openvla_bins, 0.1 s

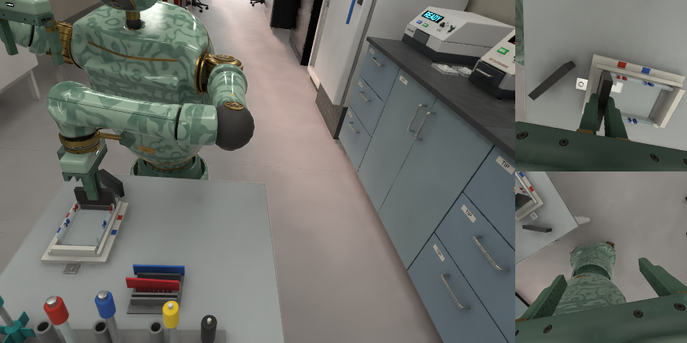R -517 -273 719, -13 79 60, -97 -23 10, 110. L -361 45 686, -12 79 60, 6 60 -79, 11. Base. Camera 559, 13 -79 -60

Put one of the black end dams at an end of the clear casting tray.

128 128 128 128 128 128 255 128 130 129 128 128 128 19 128 128 128
